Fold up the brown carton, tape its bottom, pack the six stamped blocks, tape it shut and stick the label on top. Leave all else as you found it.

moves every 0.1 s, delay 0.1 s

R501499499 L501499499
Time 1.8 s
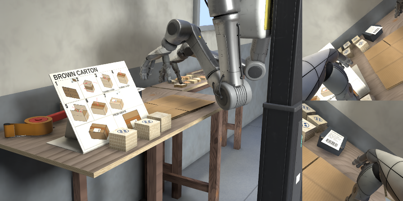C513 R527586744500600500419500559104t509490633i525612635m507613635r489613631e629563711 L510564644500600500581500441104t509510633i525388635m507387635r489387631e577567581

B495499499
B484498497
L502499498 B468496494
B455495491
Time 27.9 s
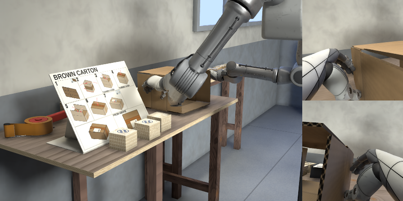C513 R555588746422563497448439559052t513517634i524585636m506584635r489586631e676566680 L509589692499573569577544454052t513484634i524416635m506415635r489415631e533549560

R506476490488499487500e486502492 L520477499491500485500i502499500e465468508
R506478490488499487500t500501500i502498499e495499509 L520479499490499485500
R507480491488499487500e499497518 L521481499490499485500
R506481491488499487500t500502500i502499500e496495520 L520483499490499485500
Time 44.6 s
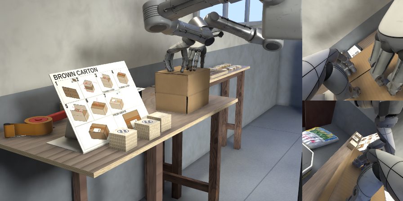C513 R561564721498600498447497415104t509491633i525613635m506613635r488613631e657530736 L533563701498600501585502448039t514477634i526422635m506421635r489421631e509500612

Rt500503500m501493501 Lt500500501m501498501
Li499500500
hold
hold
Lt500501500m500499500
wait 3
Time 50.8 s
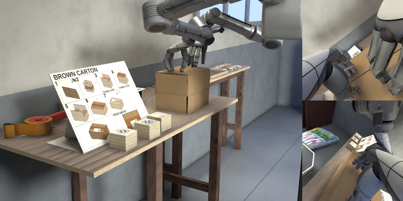C513 R563557722499600499448498415100t509493633i525613635m506607637r488613631e658527738 L533562702498600501585502448037t514476633i524423635m507423635r489421631e509499612

R507458500m500504499 L500462499e494476503
R507459499 L500459499e495477503
R507459500 L500458499e495476502
R507459500 L500458498m500499500e496475503
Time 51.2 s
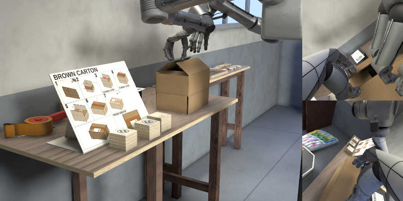C513 R566539723499600499448499415104t509490633i525613635m506613635r488613631e658519743 L533548702498600502585502448039t514477634i524422636m507422635r489421631e506491613

R506464500 L500458498
R504473499 L501459499
R503483499 L500464499
L500473499
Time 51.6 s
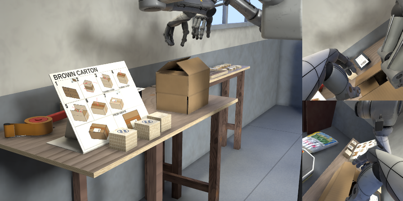C513 R568525723499600499448499415104t509490633i525613635m506613635r488613631e657512747 L533530702498600502585503448039t514477634i524422636m507421635r489421631e505480614

L500483499
L500493498
hold
L500499498
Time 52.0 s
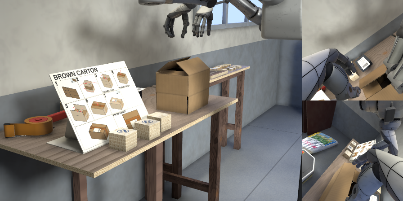C513 R569523723499600499448499415104t509490633i525613635m506613635r488613631e657511747 L533522702498600501585502448039t514477634i524422636m507421635r489421631e504476614

R500499498
hold
hold
R500499498
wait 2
R500499498 B501500502
B503499508
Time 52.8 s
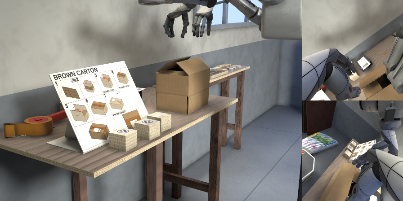C513 R568523723499600499448499415104t509490633i525613635m506613635r488613631e657511747 L533522702498600501585502448039t514477634i524422636m507421635r489421631e504476614

B506498517
B509498527
B513498536
B516497545
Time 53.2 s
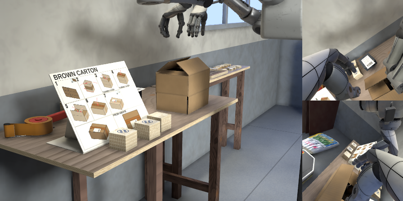C513 R559523721499600499453498412104t509490633i525613635m506613635r488613631e648511749 L526522698498600501588502453039t514477634i524422636m507421635r489421631e502476610

B519496553
B522496559
L501499498 B524496566
B526496571
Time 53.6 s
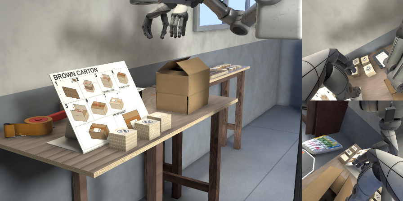C513 R535523712500600499468499405104t509490633i525613635m506613635r488613631e620511754 L506522683498600501595502468039t514477634i524422636m507421635r489421631e497476594

B528495576
B529495579
B529496582
B530496583
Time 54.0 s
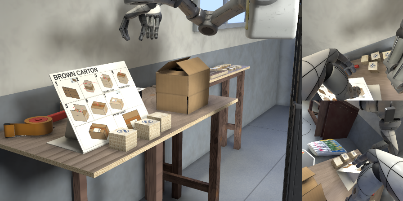C513 R504523693500600499490499400104t509490633i525613635m506613635r488613631e579511754 L482523659498600500599502490039t514477634i524422636m507421635r489421631e494476570

B530495584
B530495583
B529495580
B528495577
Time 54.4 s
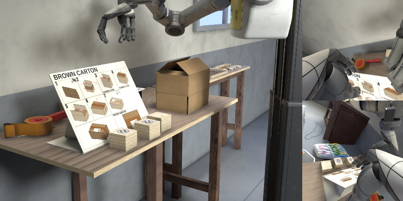C513 R477523665500600499515499401104t509490633i525613635m506613635r488613631e534511742 L464523626498600500599502515039t514477634i524422636m507421635r489421631e497476544

B526496573
B524496567
B522496561
B520496555
